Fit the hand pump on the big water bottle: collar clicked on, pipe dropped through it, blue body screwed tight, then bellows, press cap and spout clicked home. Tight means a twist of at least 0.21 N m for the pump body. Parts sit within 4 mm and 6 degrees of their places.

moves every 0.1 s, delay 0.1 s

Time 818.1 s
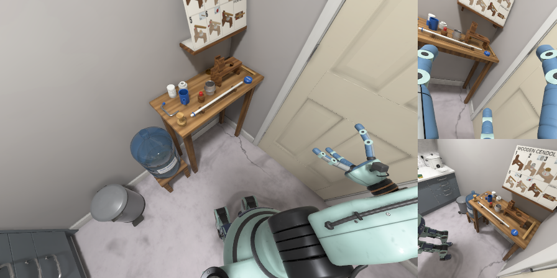C559 R609610318461508592592504539142t500418647i571541647m429541647e608523269

hold
B503499504
B510496515
B520491529
B530487542
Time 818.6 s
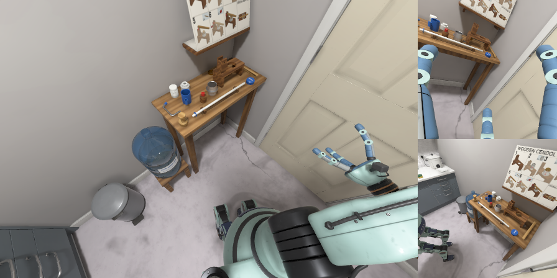C559 R609610318461507592592504539142t500418647i571541647m429541647e608523267

B539484554
B546482563
B550481569
B552481573
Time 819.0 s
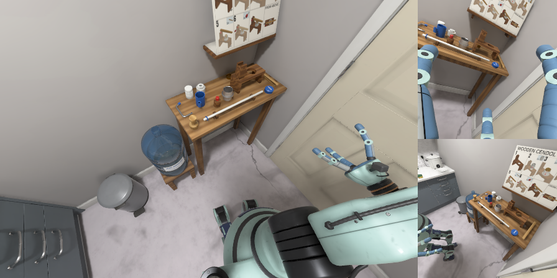C559 R609610318461508592592504539142t500418647i571541647m429541647e608523269

B551481573
B549482569
B545483563
B538485554
